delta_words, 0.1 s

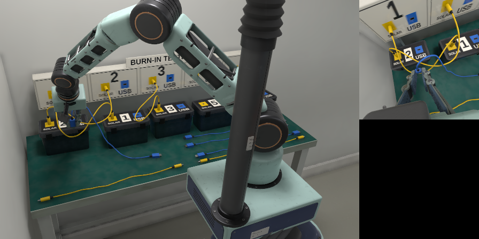R -350 621 988, -18 86 48, 95 1 32, 17. Camera 795, 2 52 85, 100 -4 0

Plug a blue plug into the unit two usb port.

R left 7 down 10 away 60 tipaway 2 ccw 1 tipright 1 close 17
